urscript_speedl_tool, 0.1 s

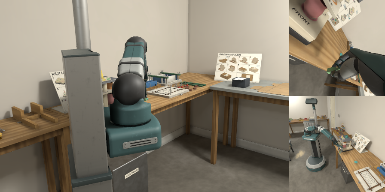R -9 417 1596, 36 92 17, -42 0 91, 6, tips 15 36 125, 21 59 126, 4 54 125. Base. Camera 1326, -1 25 97, 100 3 0

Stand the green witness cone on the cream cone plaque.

speedl(in_tool([0.000, 0.000, 0.000, 0.00, 0.00, 0.00]), a=5)
rq_move(255)
set_thumb([0.000, 0.000, 0.000])
set_index([0.000, 0.000, 0.000])
set_middle([0.000, 0.000, 0.000])
set_base([-0.166, 0.001, -0.20])
